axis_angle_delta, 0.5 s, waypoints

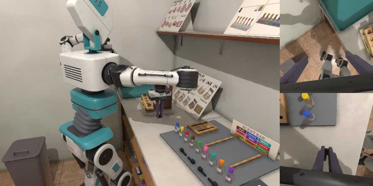R 304 -300 880, -1 -1 -100, -81 59 0, 13. L 351 265 1116, 0 0 -100, 50 -86 0, 128. Base. Camera -506 -838 1407, 71 61 -36, 65 -76 -1

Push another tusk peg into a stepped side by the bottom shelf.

right position: 6.0 10.0 1.4; rotation: 0.11 0.00 -0.99 4.5; gripper: 0.0
left position: 0.0 0.0 0.0; rotation: -0.91 0.40 0.05 0.1
base: 0.0 0.0 0.0
